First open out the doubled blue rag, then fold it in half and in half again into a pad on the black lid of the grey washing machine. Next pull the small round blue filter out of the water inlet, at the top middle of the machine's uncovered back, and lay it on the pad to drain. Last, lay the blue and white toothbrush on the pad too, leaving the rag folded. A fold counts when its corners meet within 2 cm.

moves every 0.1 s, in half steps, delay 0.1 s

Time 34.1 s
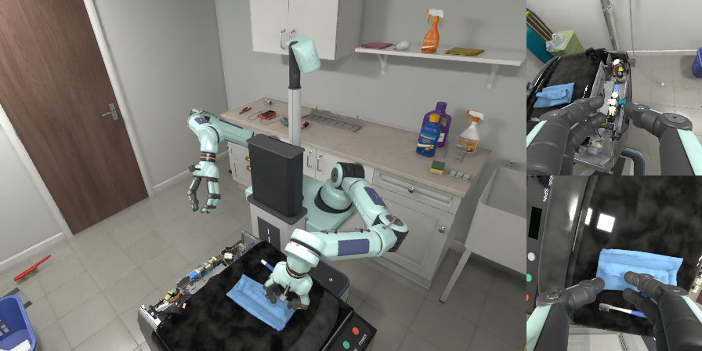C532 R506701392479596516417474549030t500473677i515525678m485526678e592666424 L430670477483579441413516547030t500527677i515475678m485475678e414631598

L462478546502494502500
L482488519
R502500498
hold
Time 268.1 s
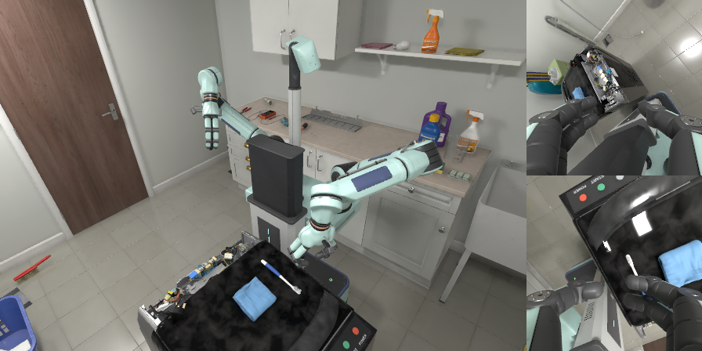C532 R531691421489599511405492471031t500472659i515526660m485525660e619615451 L441631535497585447470550581064t500550676i515463678m485463678e427624641

L573438584501452520500t500489500i500504500m500504500
L578446587501452518500t500489500m500502500
L586456590501452516500t500499500i500501500m500501500
L591464593502452514500t500498499i500504499m500504499
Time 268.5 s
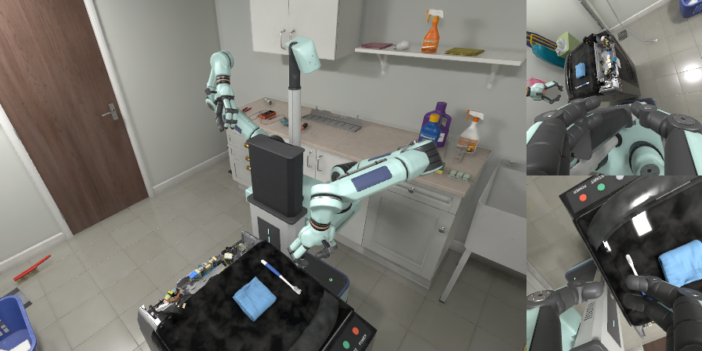C532 R531690421489599511405492471031t500472659i515526660m485525660e619615451 L456618553501584446437542565046t500537677i515469678m485469678e431623647

L595468596502450514500t500498500i500501500m500501500
L597470596502450513500t500495500
L597474596502450513500
L597478594502452513500t500499500i500501500
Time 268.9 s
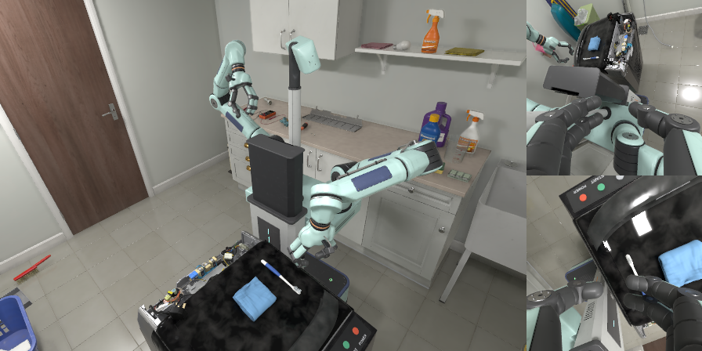C532 R531690421489599511405492471031t500472659i515526660m485525660e619615451 L476612573510585448414534539042t500535676i515470678m485470678e436623653

L598486592502452513500t500497499i500503499m500503499e510488502
L600494590502452511500t500498500i500499500m500499500e500486488
R500500500 L600506588504454511500i500501500m500501500e499484484
L601516586504454513500t500500501i500498501m500498501e503482482
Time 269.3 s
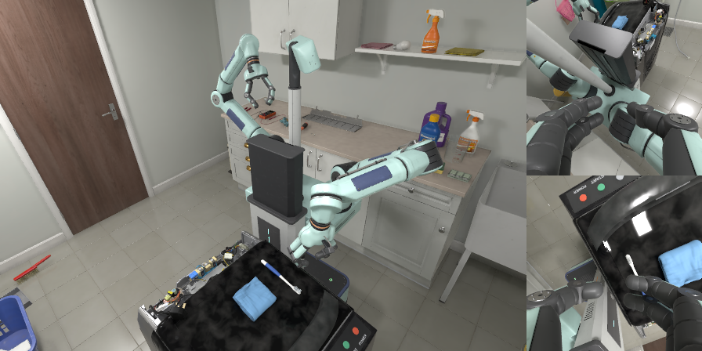C532 R531690421489599511405492471031t500472659i515526660m485525660e619615451 L497610592518586452403524508039t500532676i515471677m485471678e438621654

L603526587504456513500e502480478
L603534585504458511500m500499500e502476474
L601542583505458509500e505470470
L604546581505458509500e510464467
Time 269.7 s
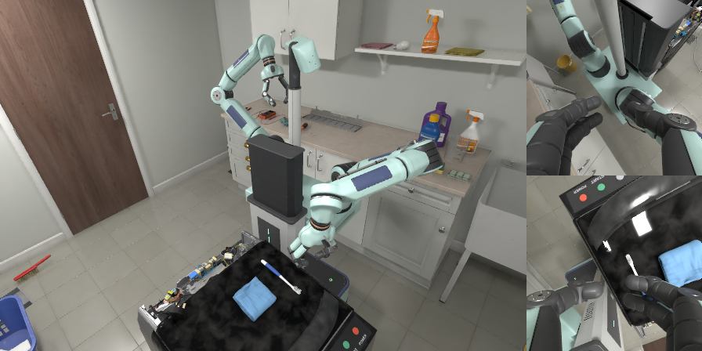C532 R531690421489599511405492471031t500472659i515526660m485525660e619615451 L518616610522589459403514478040t500532677i515470678m485469678e439616650

L604548581502458511500e520456467
L604550581502458511500e532450467
L601550585505458509500e540450470
L595550585505458509500e547450474
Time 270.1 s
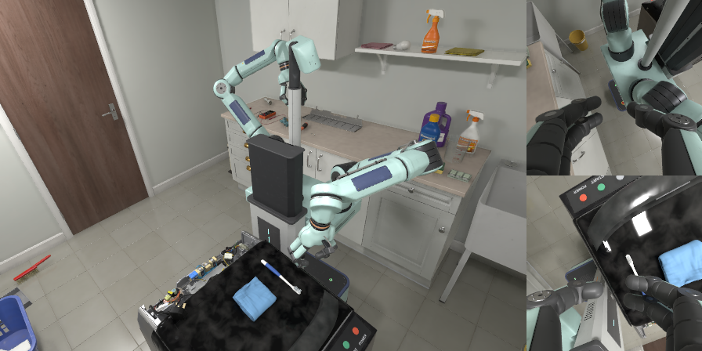C532 R531691421489599511405492471031t500472659i515526660m485525660e619615451 L540627627524591467413505451040t500532677i515470678m485469678e444607643

L584552592503458509500e549454476
L573554596503458507500e546458480
L559556602503458505500e544464481
L546558607504458503500e544468483
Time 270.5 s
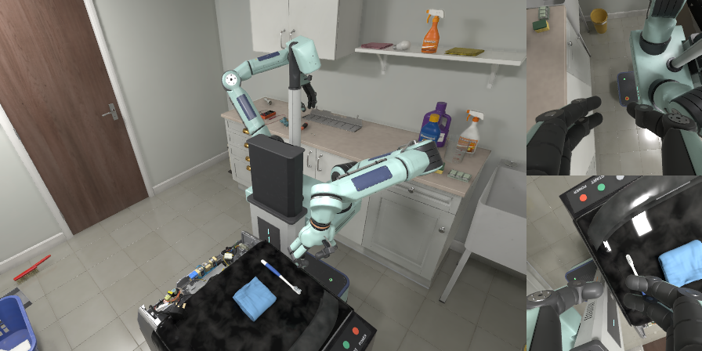C532 R531690421489599511405492471031t500472659i515526660m485525660e619615451 L557638646526593475431500428040t500532677i515469678m485469678e455596638

L533560613502456502500e541474487
L522560618502456500500
L513562622502456500500
L505562625502456500500
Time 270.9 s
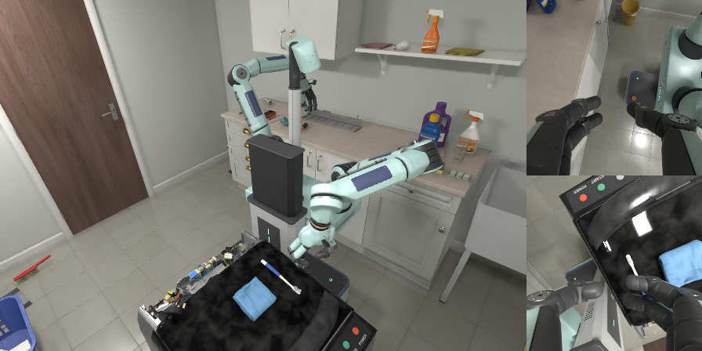C532 R531690421489599511405492471031t500472659i515526660m485525660e619615451 L563651670529594483456498410040t500532677i515469678m485469678e466589635

L502558616502458498500
L502554606504462499500
R500500500 L503550600504466501500
L503548598504468501500
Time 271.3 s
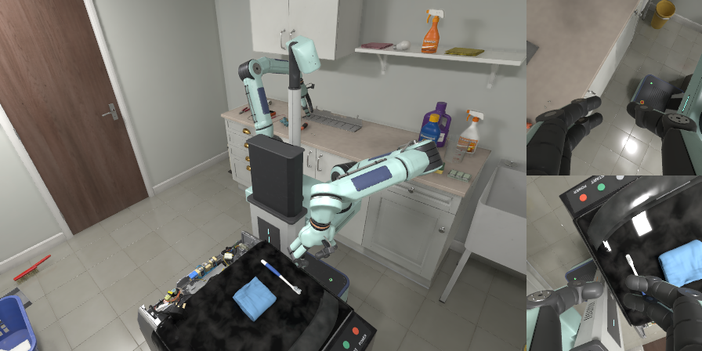C532 R531690421489599511405492471031t500472659i515526660m485525660e619615451 L563663693532594491483497402040t500532677i515469678m485469678e481583633

L504548596502468500500
L501548600502466500500
L500552606504464501500
L503556612504462501500
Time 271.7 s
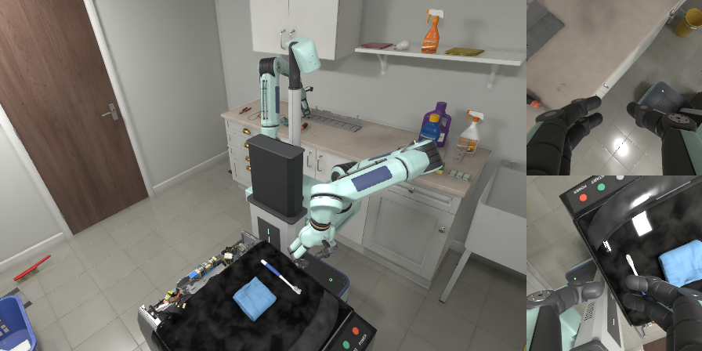C532 R531691421489599511405492471031t500472659i515526660m485525660e619615451 L564672710532595497503496400040t500532677i515469678m485469678e506581635

L504560618502460500500e599540560
L503564624502456500500e594552569
L504566627502456500500e583564573
L504564627504456501500e572574577
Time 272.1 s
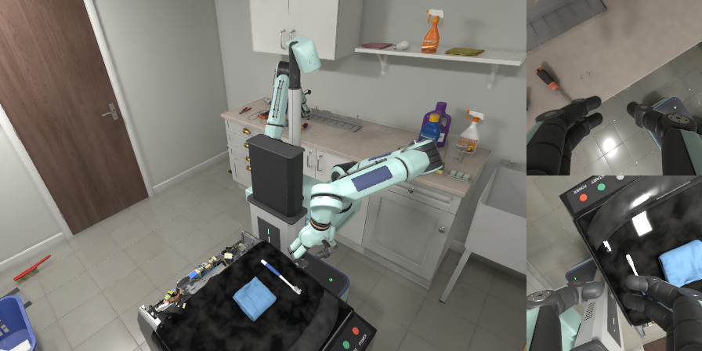C532 R531690421489599511405492471031t500472659i515526660m485525660e619615451 L565687738530595507535496407040t500532677i515469678m485469678e527590648

L502564626504456501500e564582578
L504564627504456499500e555592579
L505564625504458499500e545600581
L504562618502460500500
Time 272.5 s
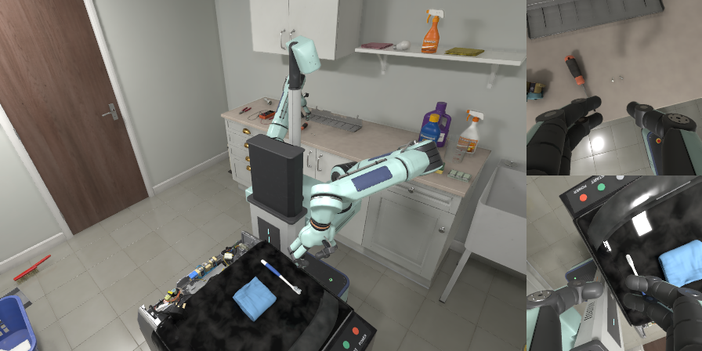C532 R531691421489599511405492471031t500472659i515526660m485525660e619615451 L565700764525596516562497422040t500532677i515469678m485469678e541608665

L503554602502466500500
L503546588504470501500
L502540580504472499500
L504534570504476499500
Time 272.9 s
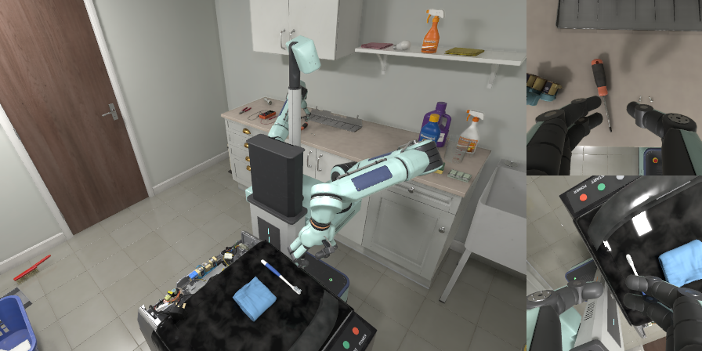C532 R531690421489599511405492471031t500472659i515526660m485525660e619615451 L566711784519596521579498439040t500532677i515469678m485469678e545630680

L502530561502480498500
L503522543502486500500
L500512522
L503502507
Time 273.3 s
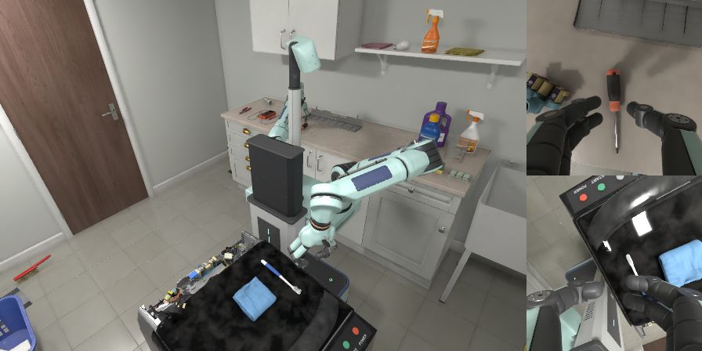C532 R531690421489599511405492471031t500472659i515526660m485525660e619615451 L566717795516596524586498450040t500532677i515469678m485469678e541648690

hold
hold
hold
L502510502
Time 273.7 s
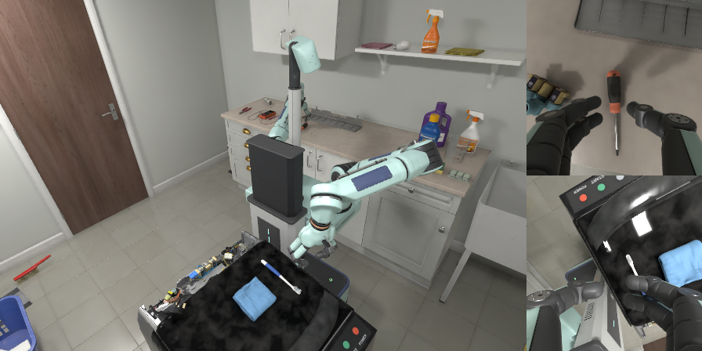C532 R531690421489599511405492471031t500472659i515526660m485525660e619615451 L566717795516596524587498450040t500532677i515469678m485469678e541648690

L505524505498500500500
L507538509498502502500
L507546509496502501500
L507542507
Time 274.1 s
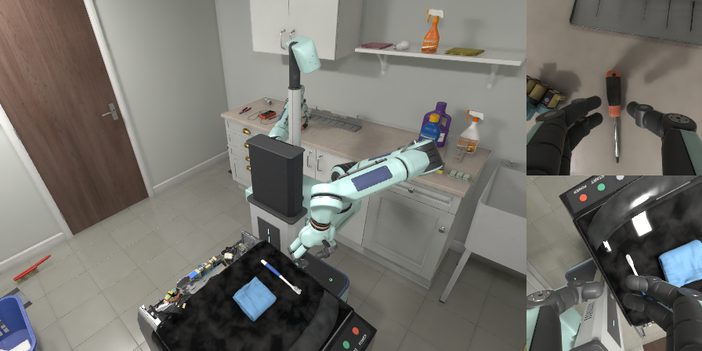C532 R531690421489599511405492471031t500472659i515526660m485525660e619615451 L567722796515596523586498449040t500532677i515469678m485469678e540654693

L505536505
L505528505
L504522503
L500516502
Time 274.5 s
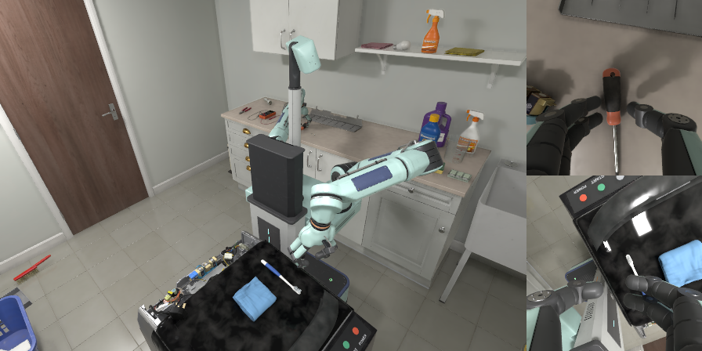C532 R531690421489599511405492471031t500472659i515526660m485525660e619615451 L568730797515596522586498449040t500532677i515469678m485469678e536664696

L500510502
Le478532510
L500502502500500502500e480528509
hold
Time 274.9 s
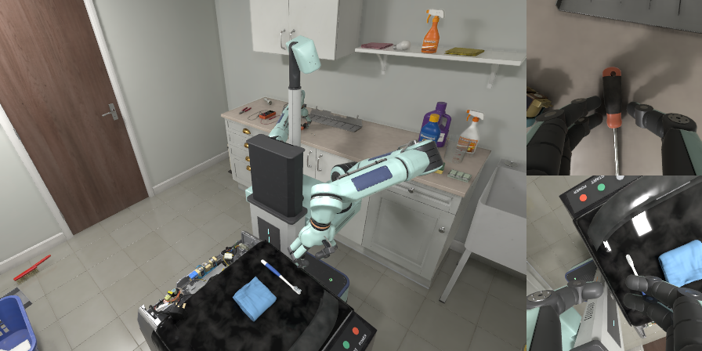C532 R531690421489599511405492471031t500472659i515526660m485525660e619615451 L568731798515596522586498449040t500532677i515469678m485469678e536665696

L500502500
hold
hold
Lt500496500i500504500m500503500
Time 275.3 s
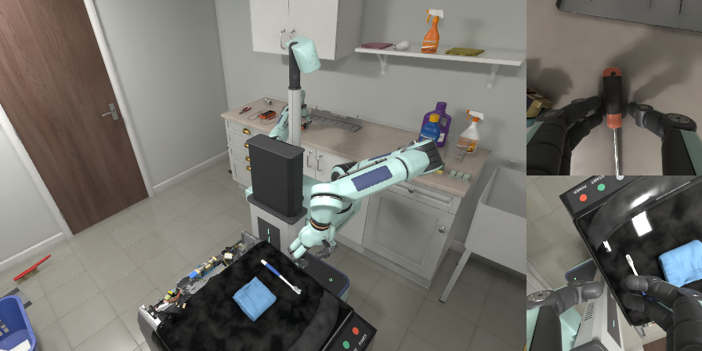C532 R531690421489599511405492471031t500472659i515526660m485525660e619615452 L568732798515596522586498449040t500532677i515469678m485469678e534669697

Lt500495500i500506500m500505500
Lt500495500
Lt500495500i500506500m500505500
Lt500495500i500506500m500505500
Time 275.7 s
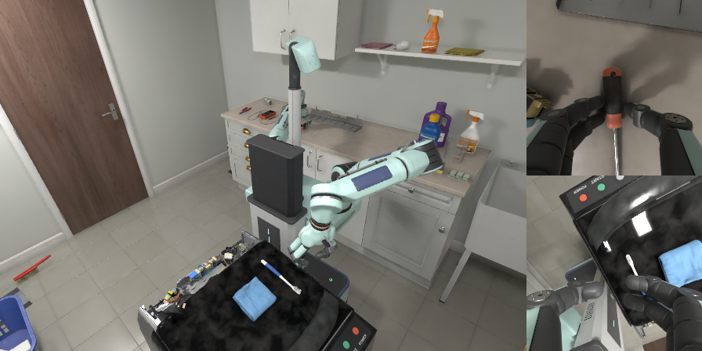C532 R531690421489599511405492471031t500472659i515526660m485525660e619615452 L568732798515596522586498449031t500528677i515474678m485473678e534669697

Lt500495500i500506500m500505500
Lt500499500i500501500m500505500
Lt500499499i500502499m500501500
Lt500495498i500505498m500502499
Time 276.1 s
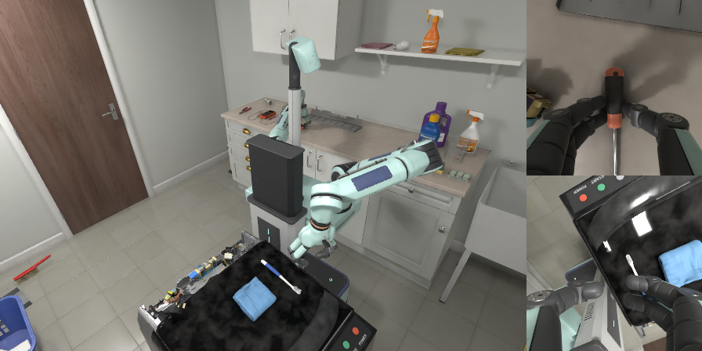C532 R531690421489599511405492471031t500472659i515526660m485525660e619615452 L568732798515596522586498449025t500525677i515477679m485478678e534669697

Lt500491497i500507497m500503498
Lt500490497i500508498m500505498
Li500508498
hold
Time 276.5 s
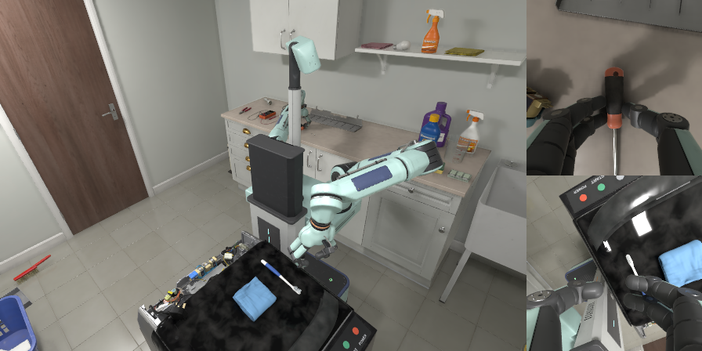C532 R531690421489599511405492471031t500472659i515526660m485525660e619615452 L568732798515596522586498449023t500523677i515478678m485478678e534669697

hold
hold
hold
hold
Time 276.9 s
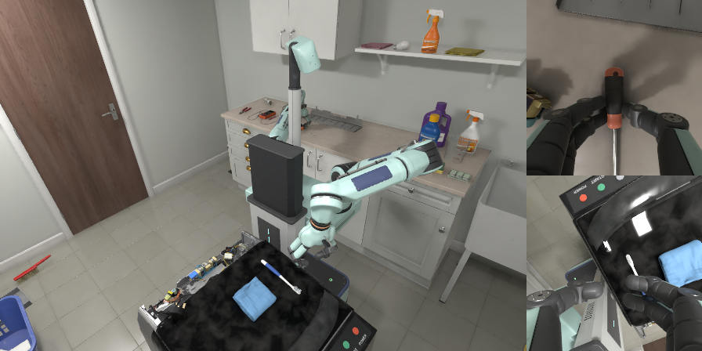C532 R531690421489599511405492471031t500472659i515526660m485525660e619615452 L568732798515596522586498449023t500523677i515478678m485478678e534669697

hold
L499500496
L495500491496500501500
L493500484493500503500
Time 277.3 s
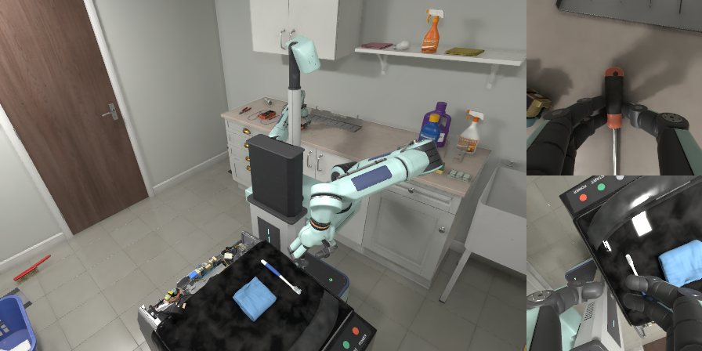C532 R531690421489599511405492471031t500472659i515526660m485525660e619615452 L568732797515597521586498449023t500523677i515478678m485478678e535667696

L487502480493500507500
L486500473490500508500
L487500469490500508500
L485502471491500507500
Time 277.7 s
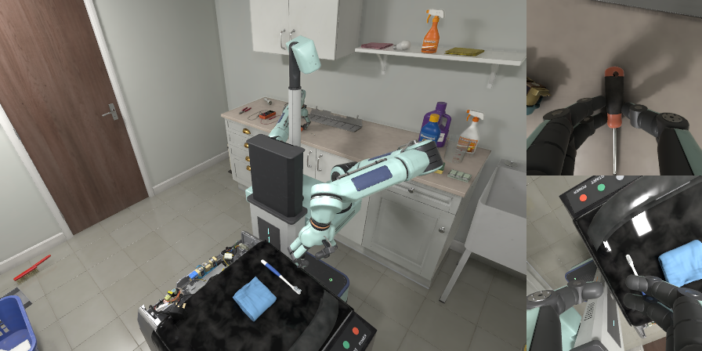C532 R531691421489599511405492471031t500472659i515526660m485525660e619615452 L566732793511598516586499449023t500523677i515478678m485478678e537664695

L485502471489500506500
L486504473488500508500
L489504480491500507500
L492504486
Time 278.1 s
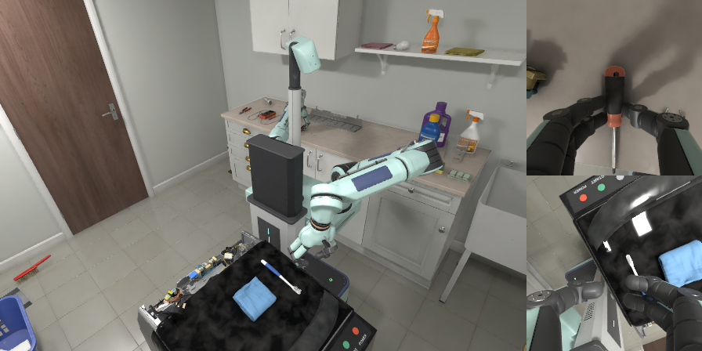C532 R531690421489599511405492471031t500472659i515526660m485525660e619615452 L563732787506599510586499449022t500523677i515479678m485478678e540660694

L495504491
L499504496498500502500
hold
hold
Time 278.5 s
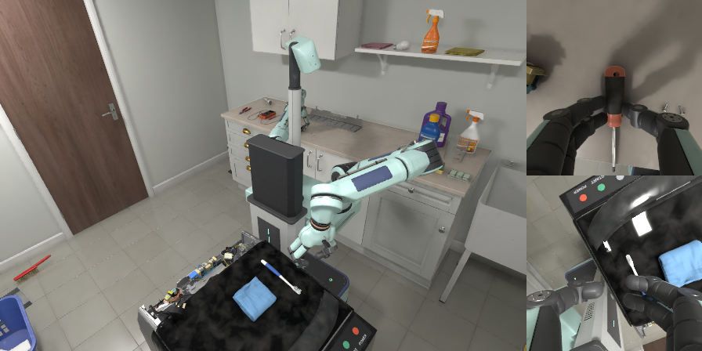C532 R531691421489599511405492471031t500472659i515526660m485525660e619615452 L562731786505600508586500449022t500523677i515479678m485478678e540659693

L498504498
hold
hold
Lt500494498i500505499m500504499
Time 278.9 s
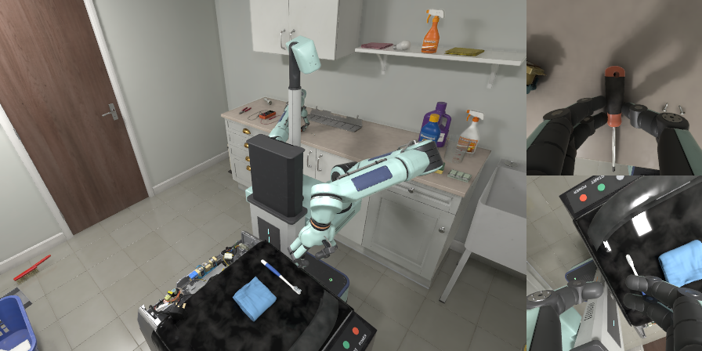C532 R531690421489599511405492471031t500472659i515526660m485525660e619615452 L562731786505600508586500449022t500523677i515479678m485478678e540660694

Lt500498500i500502500m500501500
Lt500501500i500499500m500499500
hold
Lt500501500i500499500m500499500
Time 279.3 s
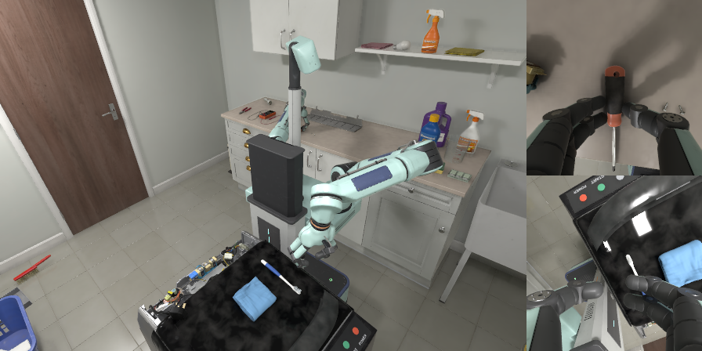C532 R531691421489599511405492471031t500472659i515526660m485525660e619615452 L562731786505600508586500449025t500524677i515477678m485477678e540660694

Lt500501500i500499500m500499500
Lt500503500i500497500m500496500
Lt500503500i500497500
Lm500498500
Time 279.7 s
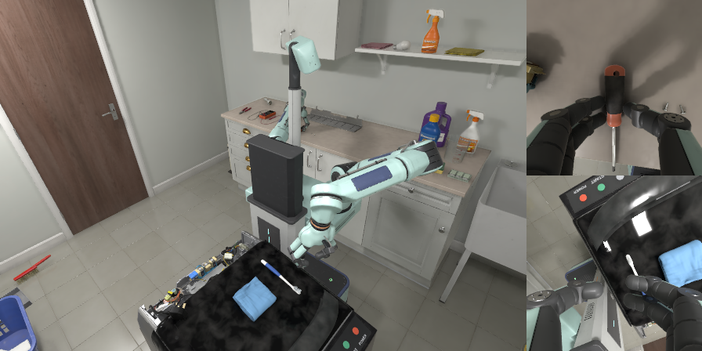C532 R531690421489599511405492471031t500472659i515526660m485525660e619615452 L562732786505600508586500449027t500526677i515476678m485476678e540660694

hold
hold
L500502500500500502500
L502506500
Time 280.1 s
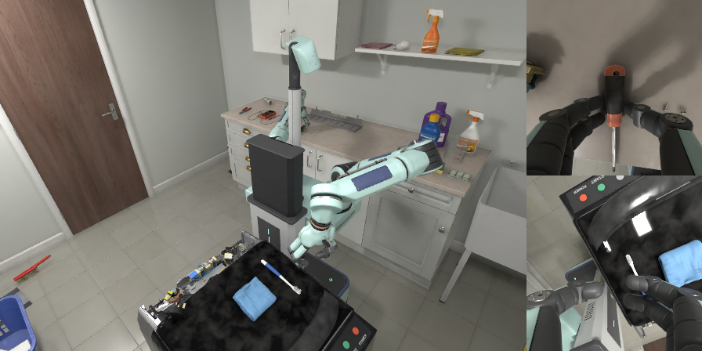C532 R531690421489599511405492471031t500472659i515526660m485525660e619615452 L562732786505600508586500449032t500528677i515474678m485474678e540660694

L502508500501500504500
L502506500
hold
hold
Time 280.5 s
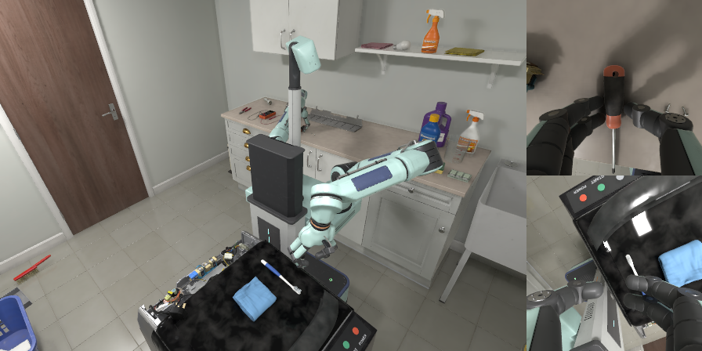C532 R531691421489599511405492471031t500472659i515526660m485525660e619615452 L563733786503600508586502449031t500527676i515474678m485474678e541661694

hold
Lt500497500i500504499m500503500
Lt500495500i500506499m500504500
Li500505500m500504500
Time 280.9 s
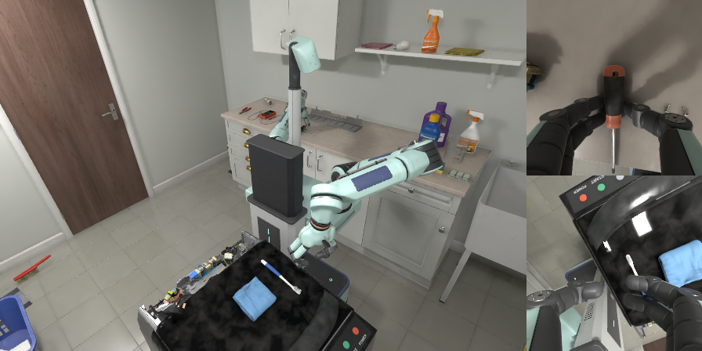C532 R531691421489599511405492471031t500472659i515526660m485525660e619615452 L563733786503600508586502449029t500526677i515475678m485475678e541661694

Lt500501500i500499500m500504500
Lt500494498i500504499m500503499
Lt500488496i500509497m500508498
Lt500483494i500513496m500511496
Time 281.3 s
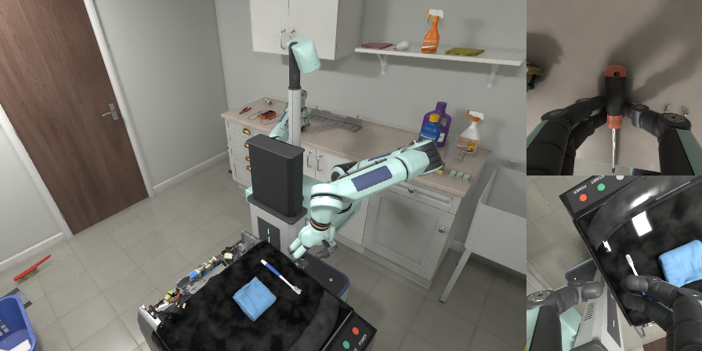C532 R531691421489599511405492471031t500472659i515526660m485525660e619615452 L563733786503600508586502449026t500526677i515476678m485477678e541661694

Lm500511496
Lt500485494i500514495m500512496
hold
hold
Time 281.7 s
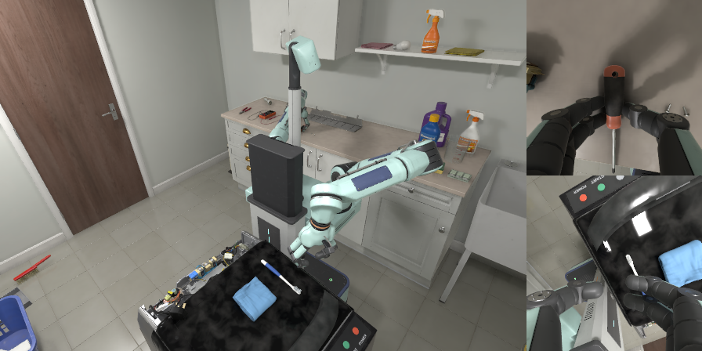C532 R531690421489599511405492471031t500472659i515526660m485525660e619615452 L562733786502600508586502449023t500523676i515477678m485477677e541662694

hold
L500502500
hold
L498494500
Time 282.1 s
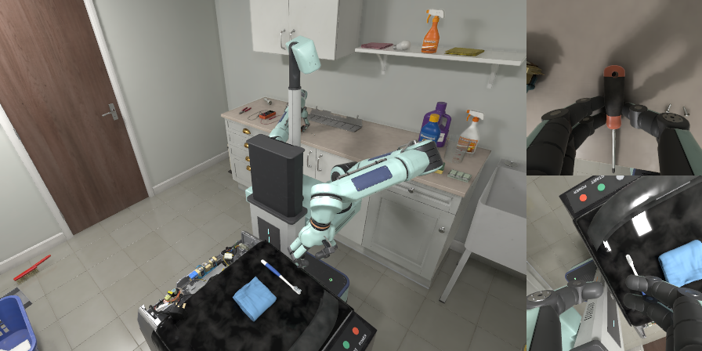C532 R531690421489599511405492471031t500472659i515526660m485525660e619615452 L562733786502600508586502449023t500523676i515477678m485477677e541661694

L496480497
L497468495500500500500
L497462491e514476492
L497462491
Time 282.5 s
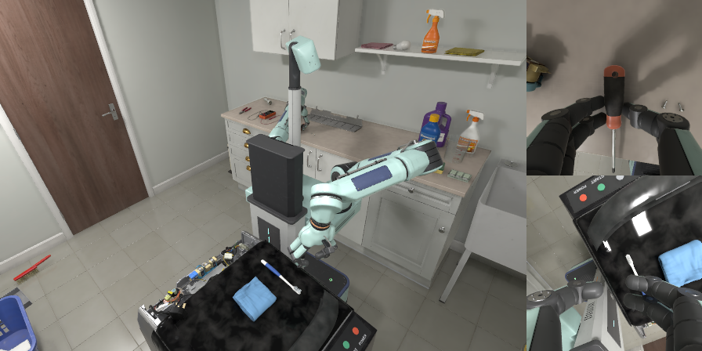C532 R531690421489599511405492471031t500472659i515526660m485525660e619615452 L562730785503600508586502449023t500523676i515477678m485477677e541658693

L497462493
L497472495
L498486498
hold
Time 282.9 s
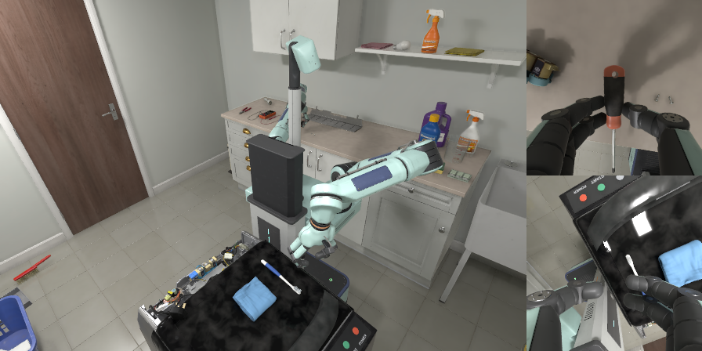C532 R531691421489599511405492471031t500472659i515526660m485525660e619615451 L561722784503600508586502449023t500523676i515477678m485477677e543653691

hold
hold
L486492487
L472484475498496500500
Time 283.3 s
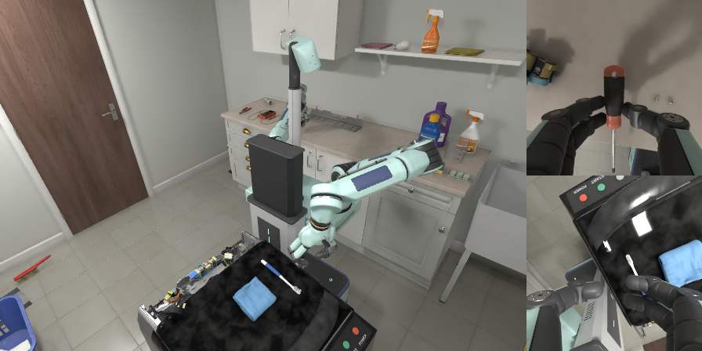C532 R531690421489599511405492471031t500472659i515526660m485525660e619615451 L561722784502600508586502449023t500523676i515477678m485477677e543653691

L464476463
L455474456498494502500
L448472450498494502500
L442468445498494502500
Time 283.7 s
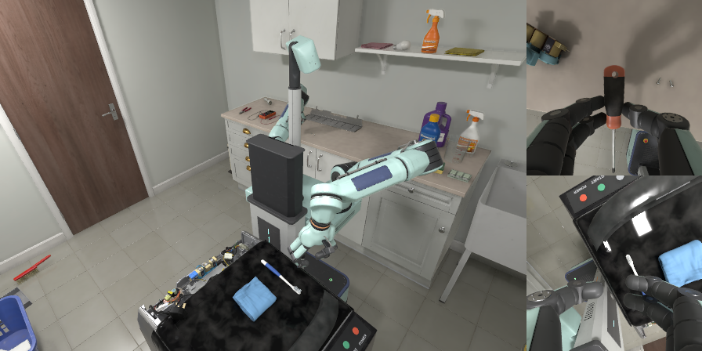C532 R531690421489599511405492471031t500472659i515526660m485525660e619615452 L553718776503600507588501452023t500523676i515477678m485477677e548639684

L434462436498492502500
L424456426495490503500
L414452420495490503500e487420445
L409450415496490501500e481422444
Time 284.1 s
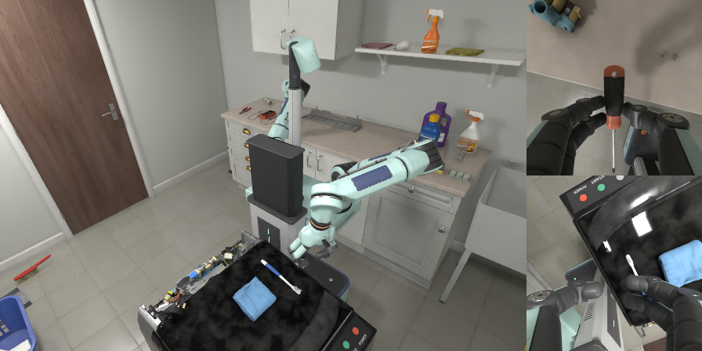C532 R531690421489599511405492471031t500472659i515526660m485525660e619615452 L538709762502600506591501458023t500522676i515477678m485477677e547621673

L408450413496488501500
L408448413494488501500
L406448413493488503500
L406448413495488503500
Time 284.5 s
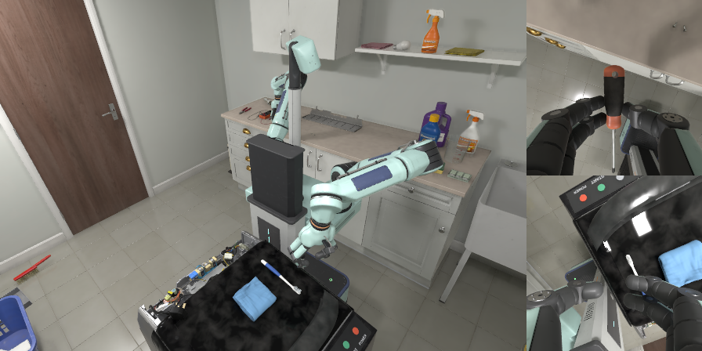C532 R531690421489599511405492471031t500472659i515526660m485525660e619615452 L519699743502600504594500465023t500522676i515477678m485477677e541604660

L408450413495488503500t500486495i500515494e462446441
L408452411496488501500e461452443
L408456409496488501500e464456441
L408458409496488501500
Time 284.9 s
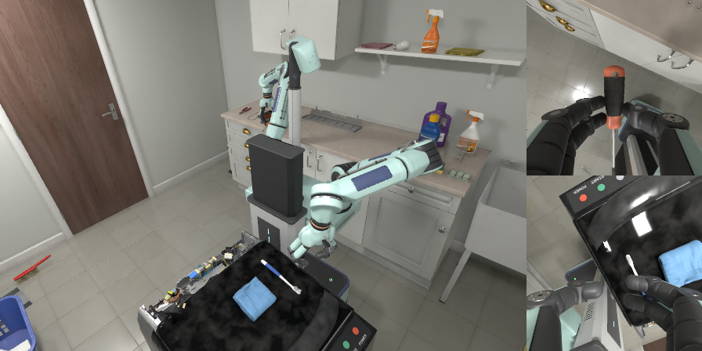C532 R531690421489599511405492471031t500472659i515526660m485525660e619615452 L499689724501600503596500473023t500523676i515477678m485477677e532591647

L407460407495486503500
L407462405495486503500
L409464403496486501500
L411466403496486501500
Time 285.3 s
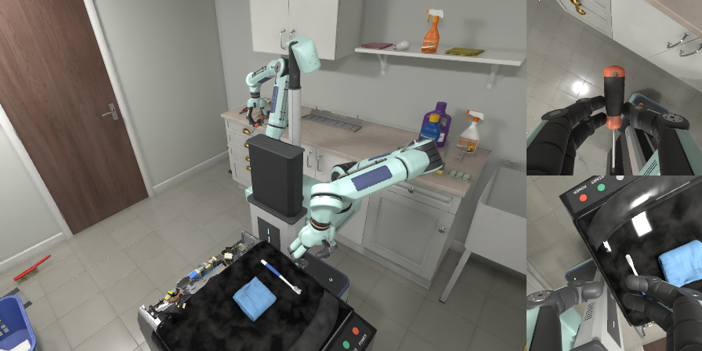C532 R531690421489599511405492471031t500472659i515526660m485525660e619615452 L480682704501600501598500482023t500523676i515477678m485478677e526584634

L410468401498484502500
L412470399498484502500
L426474414498486502500
L444480437497490504500
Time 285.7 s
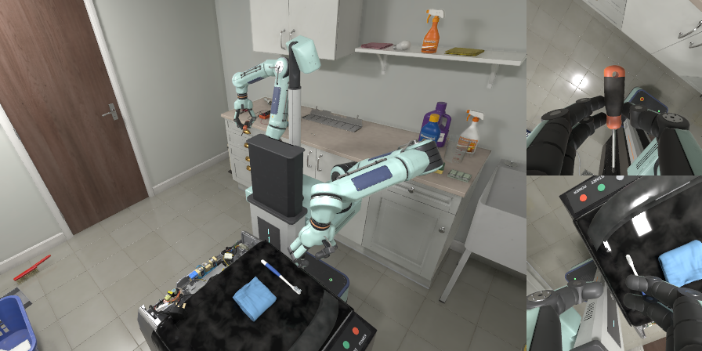C532 R531690421489599511405492471031t500472659i515526660m485525660e619615452 L462676683501600501600499493023t500523676i515477678m485478677e525581627

L455486454497492504500
L460486459498492502500e512510522
L461486457498492502500e526522549
L463488457500494502500e531530566
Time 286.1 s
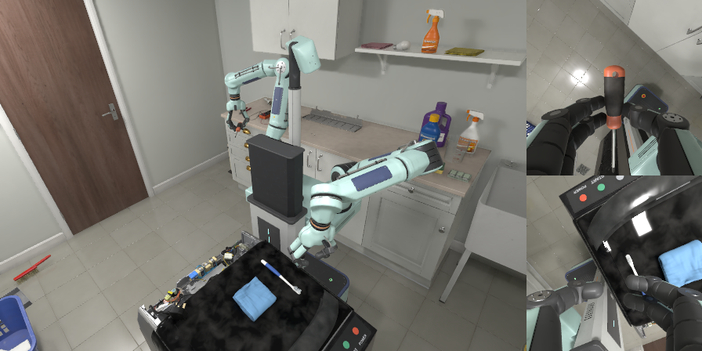C532 R531691421489599511405492471031t500472659i515526660m485525660e619615451 L453674672500600500600500499023t500523676i515477678m485478677e526582627

L465492457500494502500e524534575
L463494455498494500500e511536577
L463494455498494500500e499536577
L461494455500492500500e489536575
